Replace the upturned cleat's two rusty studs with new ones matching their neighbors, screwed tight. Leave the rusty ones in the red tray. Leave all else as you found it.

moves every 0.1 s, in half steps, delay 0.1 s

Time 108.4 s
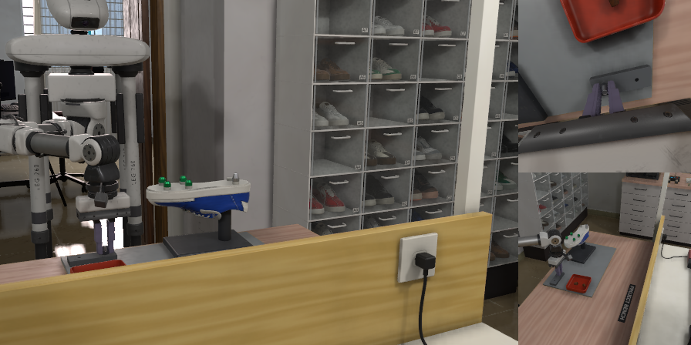C512 R416618562500600500410500457014e341560614

R500460500500492500500
R503440500500484500500
R510418504500474500500
R517404509500468500500
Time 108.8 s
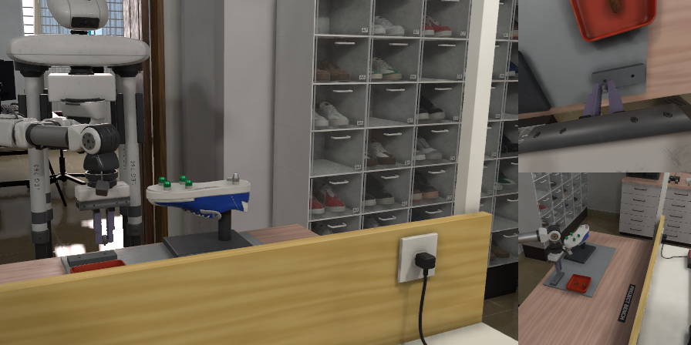C512 R416608562501600500414500449014e343554614

R524398513500466500500
R532400516500464503500
R545408521500464503500
R555414525500466500500
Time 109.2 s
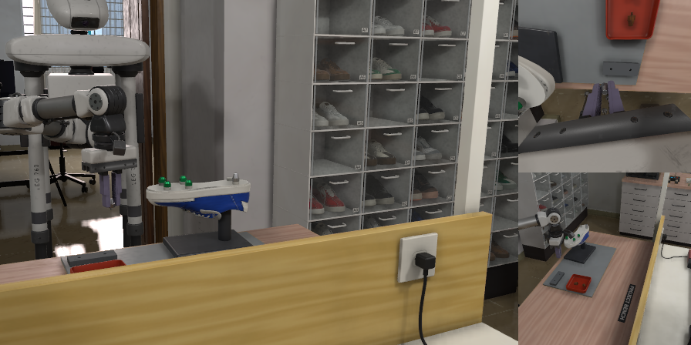C512 R422586565500600500431500428014e350544615

R563424531500466500500
R571434534500466500500
R581444539500464500500
R587454542500464500500
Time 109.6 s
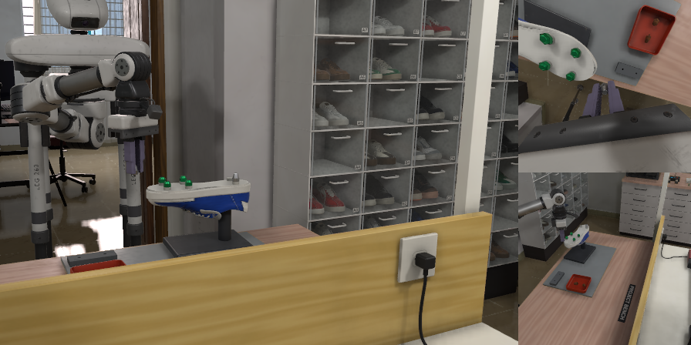C512 R437570572500600500451500413014e364537616

R591466543500466500500
R592476542500466500500
R594486543500466500500
R595494545500466500500
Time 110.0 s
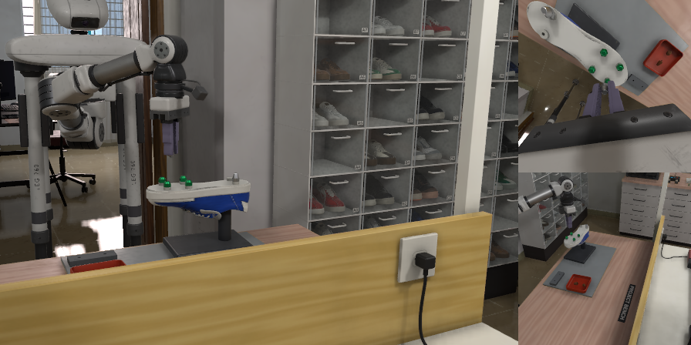C512 R456563581500600500476500403014e382535619

R595504545499464499500
R594514543499464499500
R584524539500466500500
R570530533500466500500
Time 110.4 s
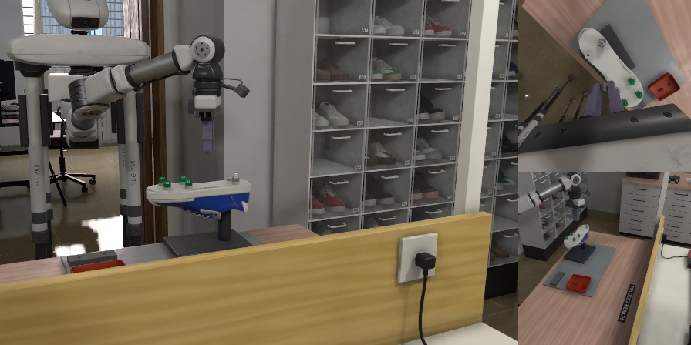C512 R477565591500600500503500400014e400536624

R543530519500466500500
R518526508500462500500
R504516502500442500500
R500508500500426500500
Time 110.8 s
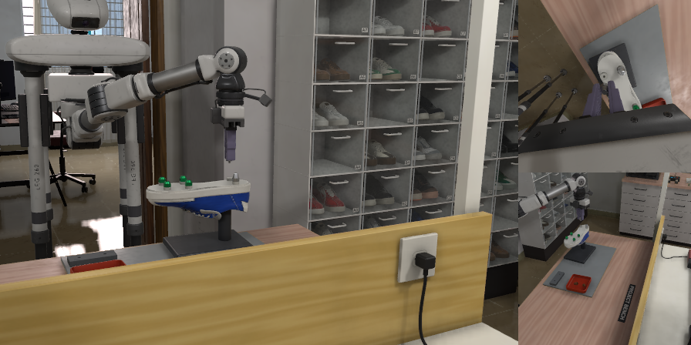C512 R485571594500600500532500405014e404539625

R500504500500428500500
R500504500500444500500
R500502500500468500500
hold
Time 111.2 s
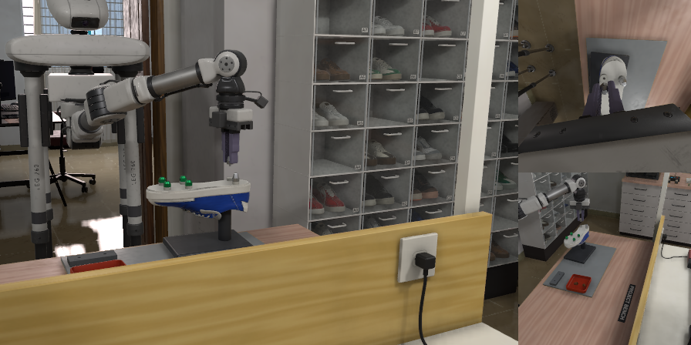C512 R485572594500600500571500430014e404540624

hold
hold
hold
R499508501
R499518501
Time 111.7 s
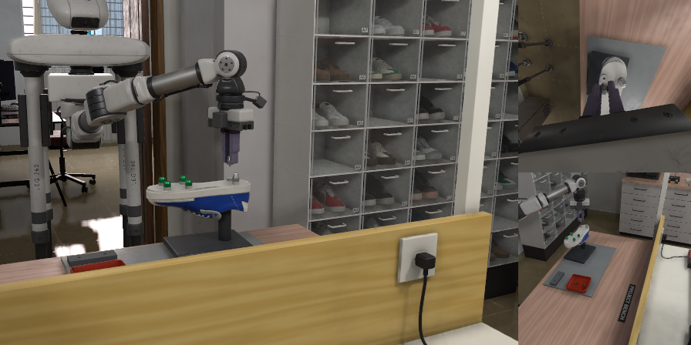C512 R485573595500600500573500431014e403541624

R500528500
R500534500
R500526500
R500516500
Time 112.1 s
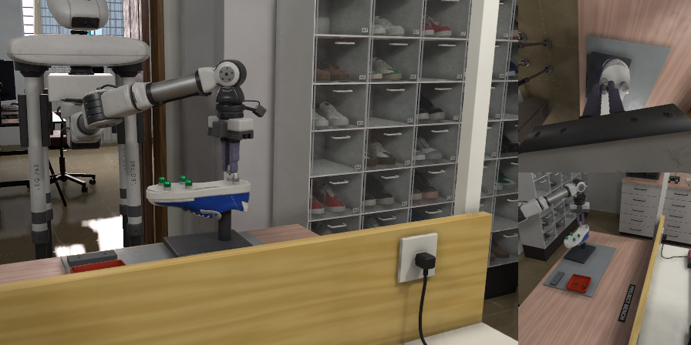C512 R485579595500600500573500431014e402543622

R500508500
R500506500
hold
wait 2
R500504500500526500500
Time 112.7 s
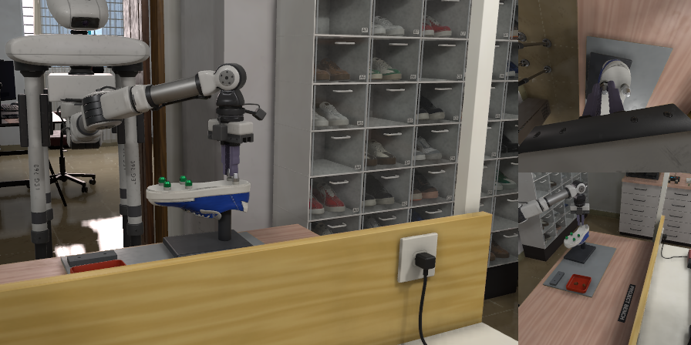C512 R485580595500600500573499431014e402544622

R500504500500556500500
R500506500500580500500
R499506501501594499500
R499506501501602499500
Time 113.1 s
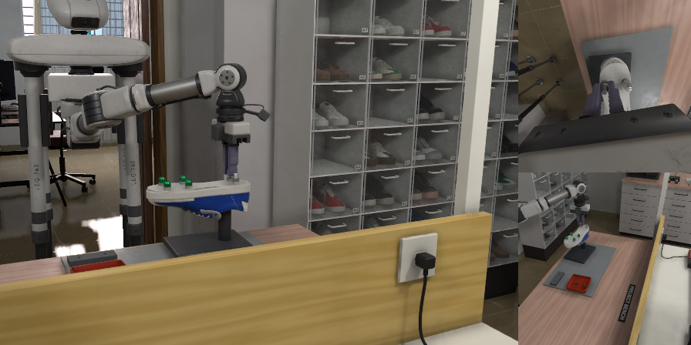C512 R485580595500600500536500407014e401543622

R499506501500604500500
R499506501500604500500
R499506501501604499500
R499506501501604499500e494502497
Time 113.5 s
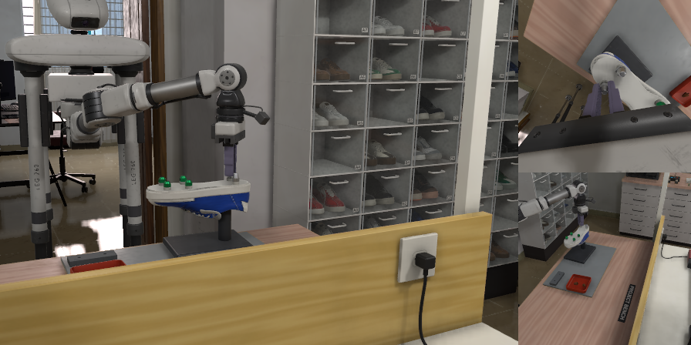C512 R485580595500600500461500408014e401542623

R499506501500604500500
R499506501500604500500
R500506503501604499500
R500504503500604497500
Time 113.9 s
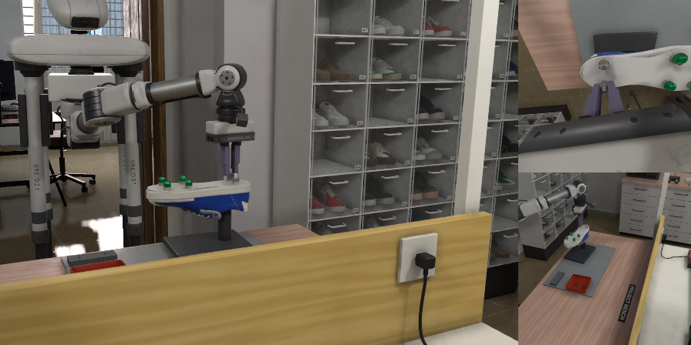C512 R485580594500600500408500461014e401541623

R500504503499604499500
R500504503501604499500
R500502503501604499500
R500502503500604500500
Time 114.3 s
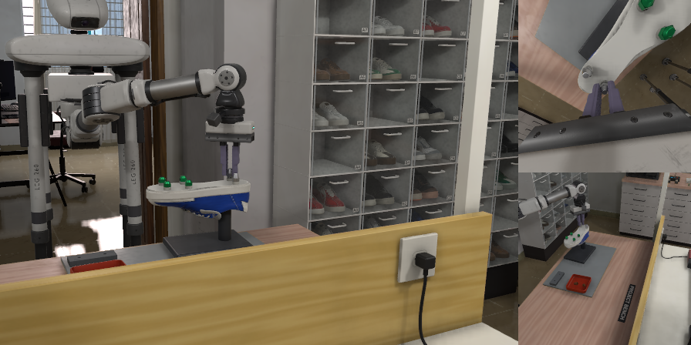C512 R485580594500600500407500537014e401539623

R500500503501604499500
R501500501500604497500
R501500501499602499500
R501498501499586499500
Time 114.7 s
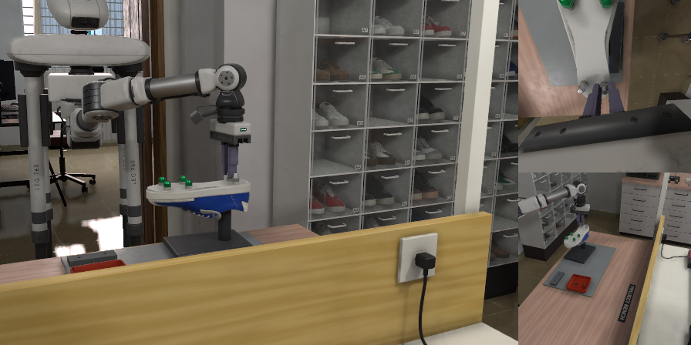C512 R484580595500600500459500591014e401537624

R501498501499564499500
R501498501499536499500
hold
hold
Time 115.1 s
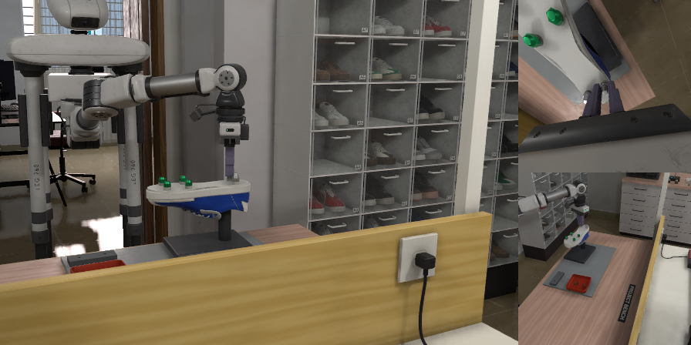C512 R484580595500600500498500600014e401536624

R501498501499500499512
hold
hold
hold
hold
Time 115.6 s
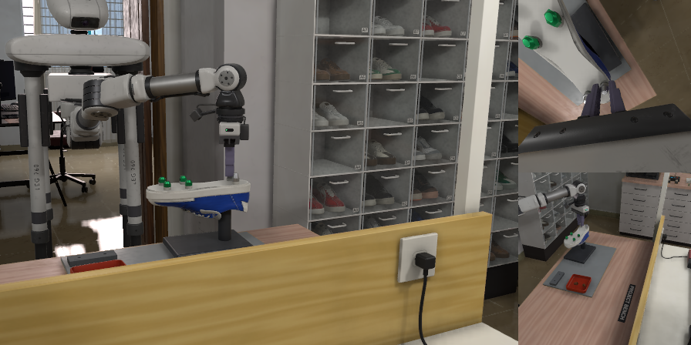C512 R485579595500600500498500600026e401536624

hold
R500500497500494500500
R500500500500472500500
R500500500500446500500
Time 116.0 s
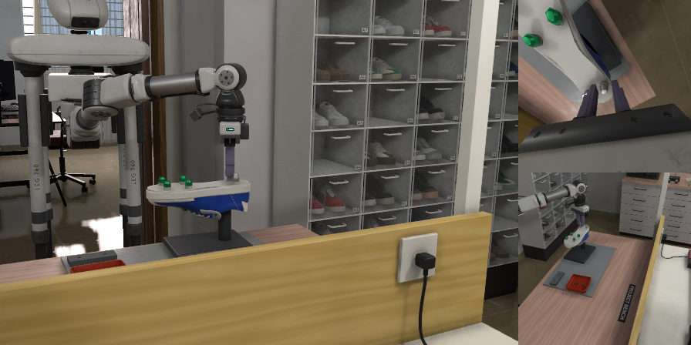C512 R485579595500600500489500599026e401536624

R500500500500420500500
R500502500500404500500
R500502500501398501500
R499500499500396503500
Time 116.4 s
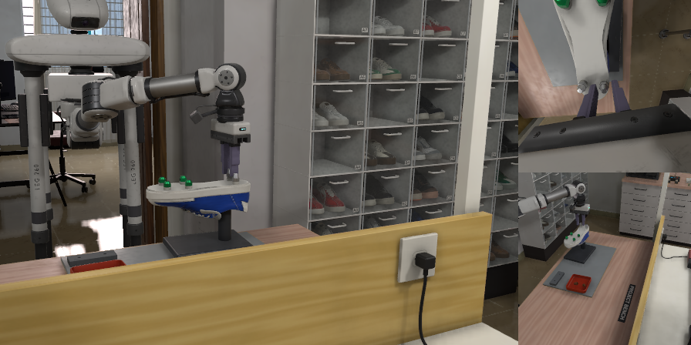C512 R485580595500600500430500571026e401538623

R500500500499394501500
R501500501500394500500
R500500500500396500500
R500502500500396500500
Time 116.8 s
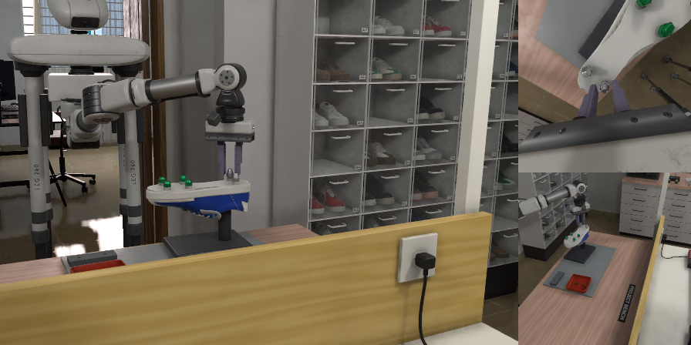C512 R485580595500600500400500501026e401540623

R500500500500394500500
R500500500500394500500
R500500500499396501500
R500500500499396501500
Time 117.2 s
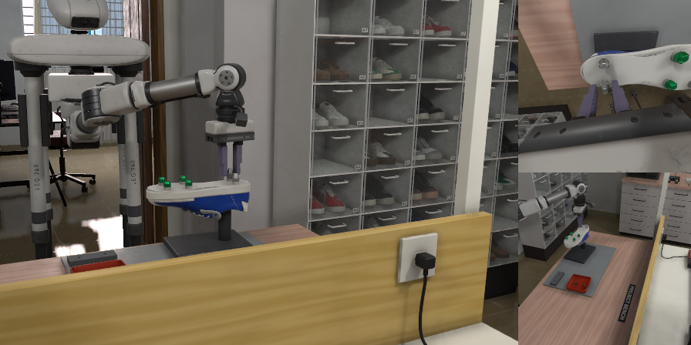C512 R485580595500600500429500430026e401541622

R500500500500396500500
R500502500501396501500
R500500500500394503500
R500500500500394500500
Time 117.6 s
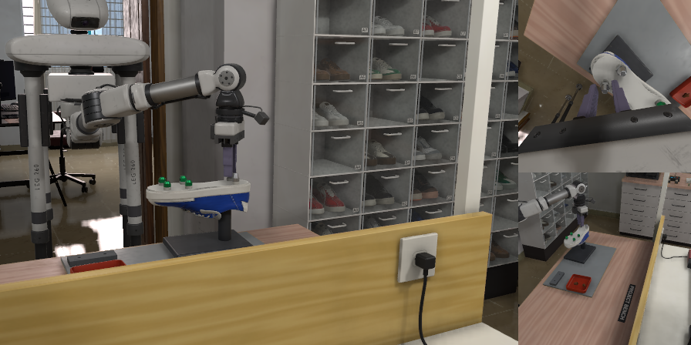C512 R485580595500600500500500400026e401543622

R500500500500396500500
R500500500500398500500
R500500500500406500500
R500500500500420500500
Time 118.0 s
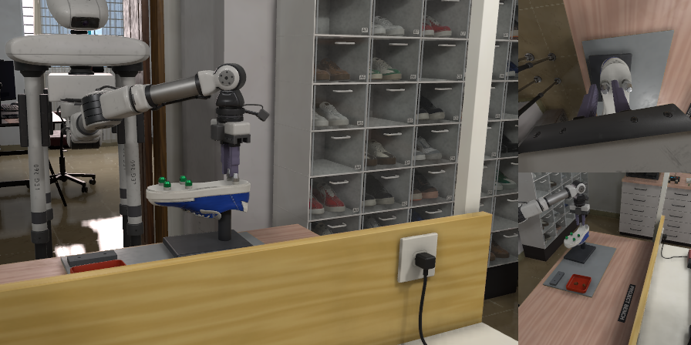C512 R485580595501600500568500427026e401544622

R500500500499442501500
R500500500499462501500
R500500500500480500500
hold
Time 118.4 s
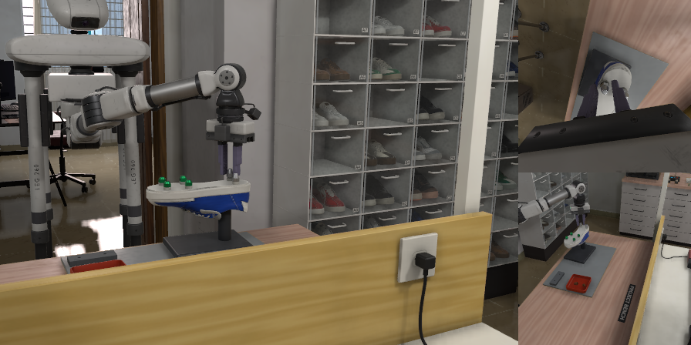C512 R485580595500600499588499452026e401544622

hold
R500500500500500500474
hold
hold
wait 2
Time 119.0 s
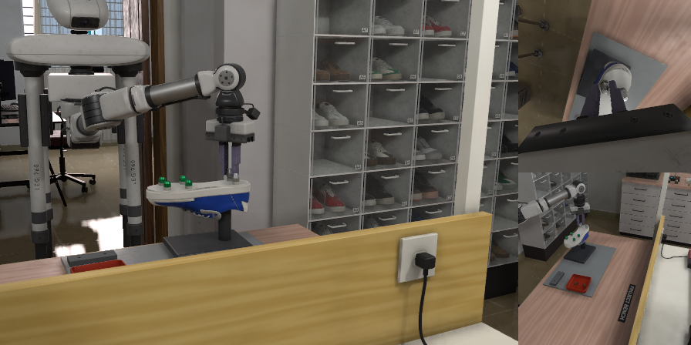C512 R485580595501600499588499452014e401544622

hold
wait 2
R500500500501528501500
R500500500500560500500
R500500500500586500500
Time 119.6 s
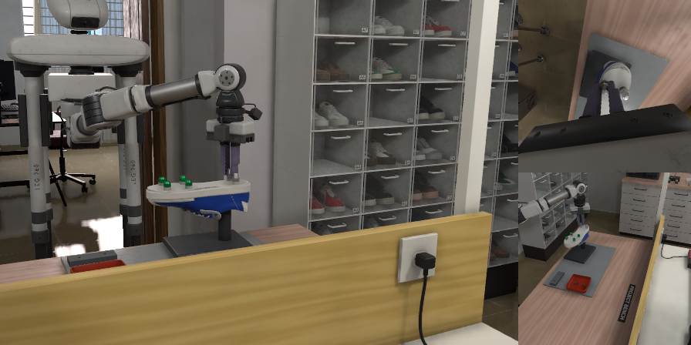C512 R485580595500600499576499435014e401544622

R500500500501600499500
R500500500501608499500e500502500
R500500500501610499500
R500500500500610500500
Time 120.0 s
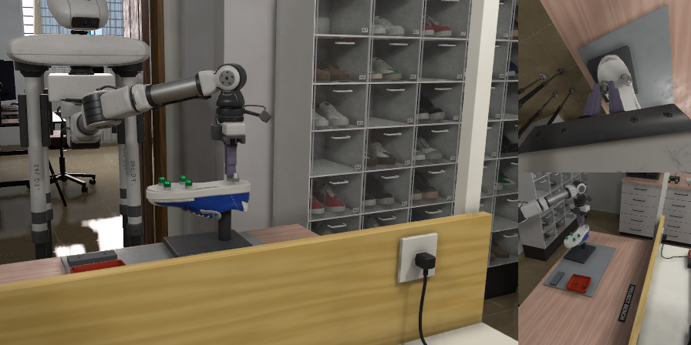C512 R485580595500600500507500400014e402543622

R499500501500610497500
R499502501500610497500
R499502501500610500500
R499502501500610500500
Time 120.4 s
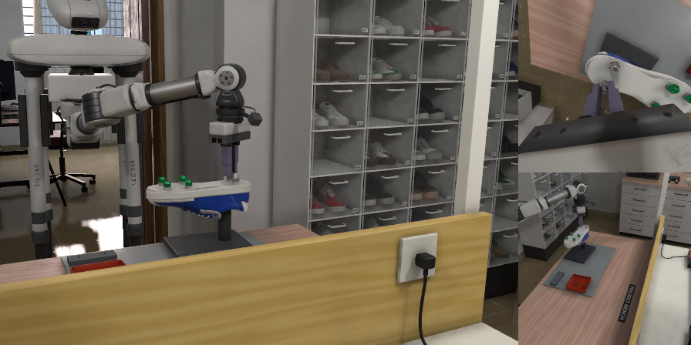C512 R485580595500600500432500427014e401542622

R499502501500608500500
R499502501500608500500
R500502503501610499500
R500502503500610497500
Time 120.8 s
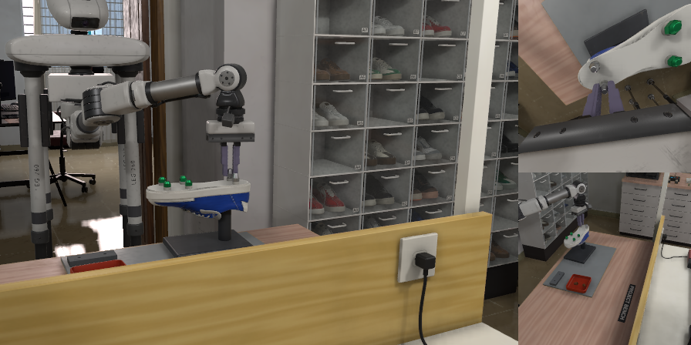C512 R485580595500600500400500500014e401540623

R500502503499610499500
R501502501501610499500
R501502501501610499500
R501502501499610499500
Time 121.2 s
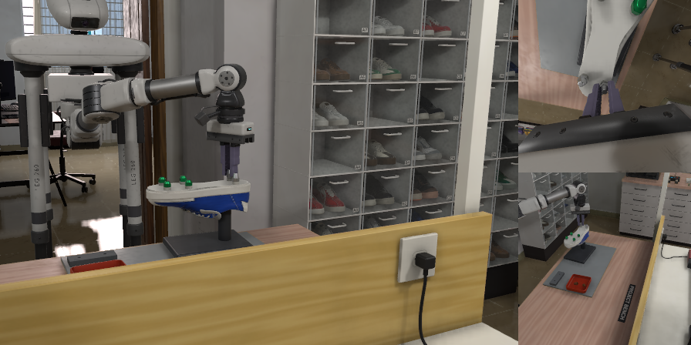C512 R485580595500600500432500573014e401538624

R501502501500606497500
R501502501500590497500
R501502501499568499512
R501502501499538499500
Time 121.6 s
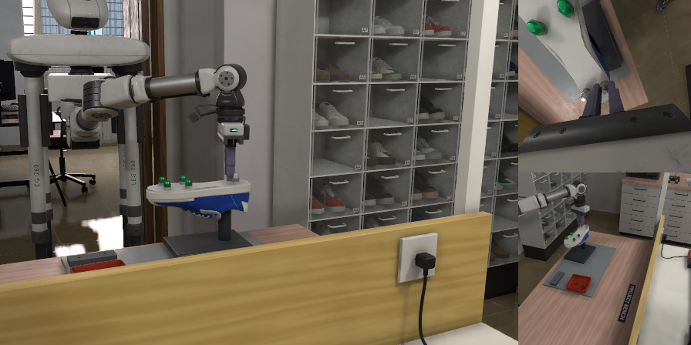C512 R485580595500600500492500600014e401536624

hold
hold
R499498499500496500500
R499498499500472500500
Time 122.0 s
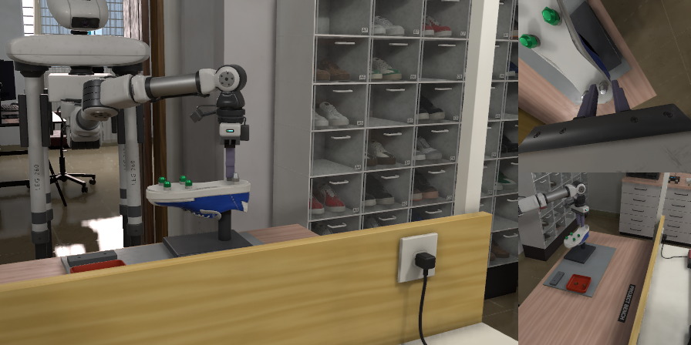C512 R485580595500600500497500600026e400536624

R500500500500442500500
R500500500500416500500
R500500500500398500500
R500500500500390500500
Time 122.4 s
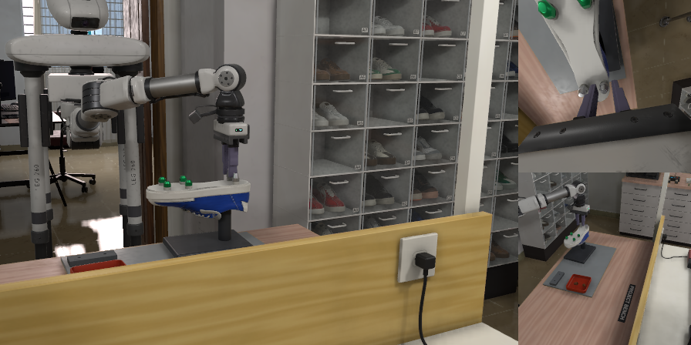C512 R485580595501600500442501582026e400538623

R500500500499390501500
R500500500500390503500
R500500500500390503500
R500502500500390500500
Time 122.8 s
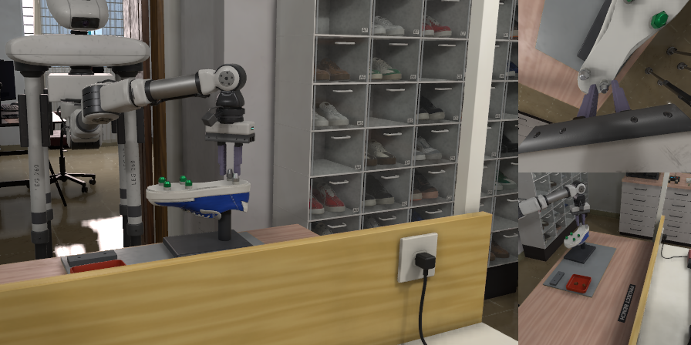C512 R485580595500600500401500513026e401540623

R500500500500390500500
R501500499500390500500
R500500500500390500500
R500500500500390500500
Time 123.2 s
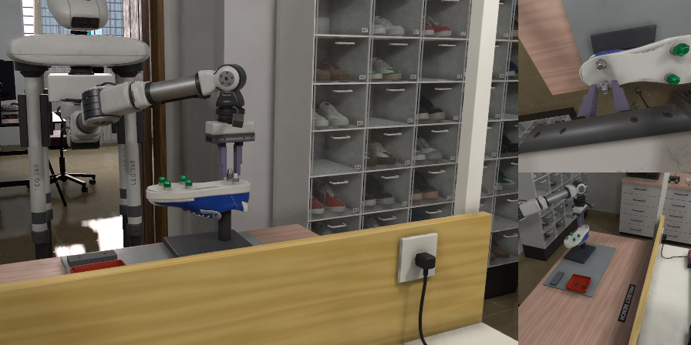C512 R485580595500600500423500436026e401542622

R500500500499388501500
R500500500499388501500
R500500500501390501500
R500500500501390501500
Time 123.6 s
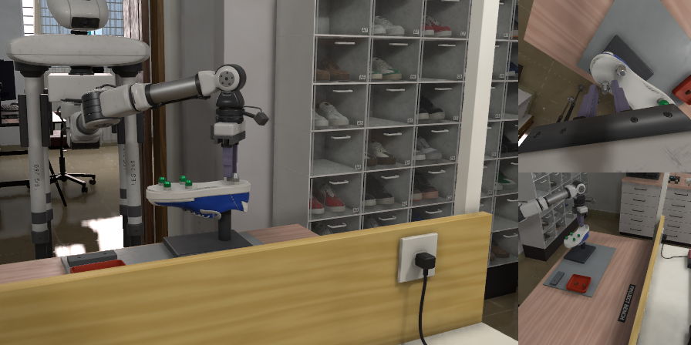C512 R485580595500600500495500400026e401543622

R500500500500390500500
R500500500500390500500
R500500500500390500500
R500500500499390501500
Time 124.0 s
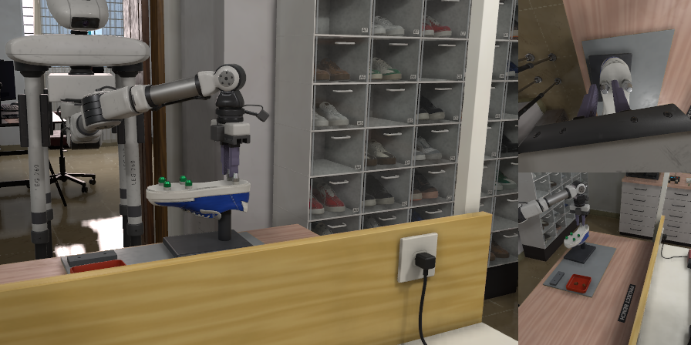C512 R485580595500600500570500429026e401544622

R500500500499390501500
R500500500500388500500
R500500500501390501500
R500500500500402503500
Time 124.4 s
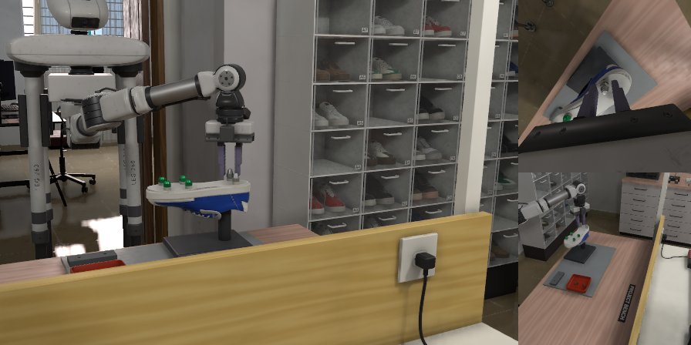C512 R485580595500600500600500504026e401545621

R500500500499418501500
R500500500500440500500
R500500500500458500500
R500500500500478500500
